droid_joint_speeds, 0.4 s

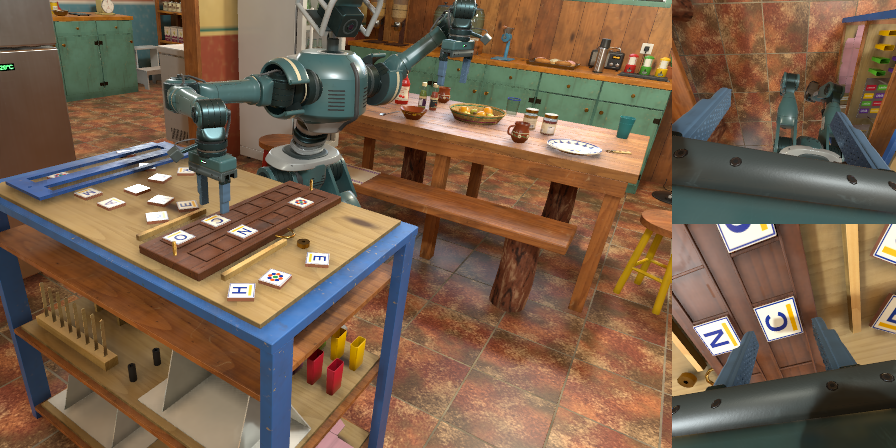R joints 79 95 -75 84 -89 94 -112, 331 -619 84, 0 0 -100, -98 -18 0, 60. L joints 153 49 -119 107 -47 100 -128, 349 228 310, 0 0 -100, 0 -100 0, 110. Torso joints 337. Base. Camera 1274 -1145 557, -64 63 -43, 67 74 7

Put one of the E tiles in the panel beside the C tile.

[0.30, 0.30, -0.19, 0.28, 0.02, 0.11, 1.27, 0.40, 0.00, 0.00, 0.00, -0.01, 0.00, 0.00, 0.00, 0.00, -0.001, 0.000, 0.000, 0.000]
